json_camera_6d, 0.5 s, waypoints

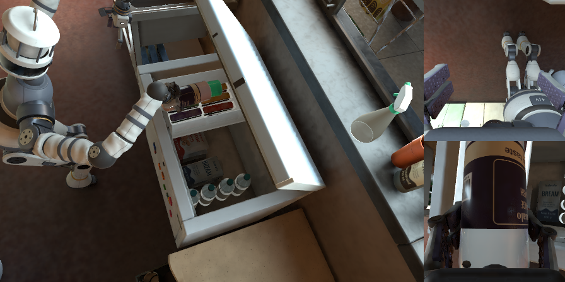R -141 -172 1129, 16 -5 99, 36 93 -1, 81. L -439 -469 1252, -45 47 76, 32 88 -35, 120. Camera 1940, 15 -41 -90
{"right": {"position": [-0.141, -0.172, 1.129], "rotation": [0.921, -0.353, -0.167, 0.357, 0.934, -0.006], "gripper": 0.081}, "left": {"position": [-0.439, -0.469, 1.252], "rotation": [0.833, -0.089, 0.546, 0.324, 0.879, -0.351], "gripper": 0.120}}

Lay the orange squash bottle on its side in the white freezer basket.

{"right": {"position": [-0.064, -0.204, 1.220], "rotation": [0.834, -0.451, -0.318, 0.348, 0.877, -0.331], "gripper": 0.072}, "left": {"position": [-0.441, -0.470, 1.251], "rotation": [0.832, -0.089, 0.548, 0.325, 0.878, -0.351], "gripper": 0.120}}
